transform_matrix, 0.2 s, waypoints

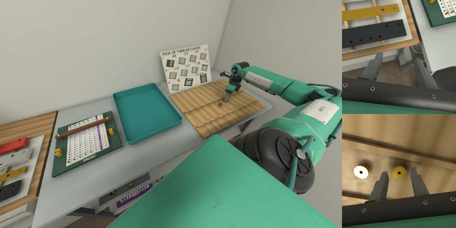R 355 -763 841, 0 0 -100, 19 -98 0, 40. L 467 432 933, 50 -35 -79, -57 -82 0, 60. Base. Head -39 46. Camera 114 -52 1345, 53 -44 -72, -63 -77 0
right matrix: 0.982 0.189 -0.001 0.355 0.189 -0.982 -0.004 -0.763 -0.002 0.003 -1.000 0.841; gripper: 0.040
left matrix: 0.649 -0.570 0.504 0.467 -0.450 -0.822 -0.350 0.432 0.614 0.000 -0.789 0.933; gripper: 0.060
base: 0.000 0.000 0.000
head: -0.686 0.809

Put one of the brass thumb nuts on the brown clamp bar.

right matrix: 0.982 0.189 0.000 0.354 0.189 -0.982 -0.004 -0.763 -0.001 0.004 -1.000 0.827
left matrix: 0.649 -0.570 0.504 0.467 -0.449 -0.822 -0.351 0.432 0.615 0.002 -0.789 0.933
